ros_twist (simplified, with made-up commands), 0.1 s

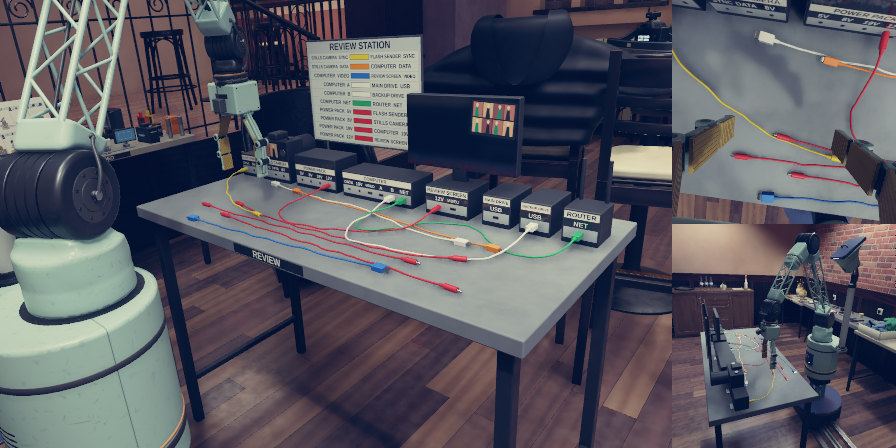R 628 311 99, 2 2 -100, -1 -100 -2, 145. Base. Camera -251 -874 466, 67 65 -36, 67 -74 -8

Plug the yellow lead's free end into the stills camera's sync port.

twist: {linear: {x: -0.137, y: -0.240, z: 0.024}, angular: {x: 0.00, y: 0.00, z: 0.00}}
gripper: {position: 0.150}
cmd_vel: {linear: {x: 0.000, y: 0.000}, angular: {z: 0.00}}
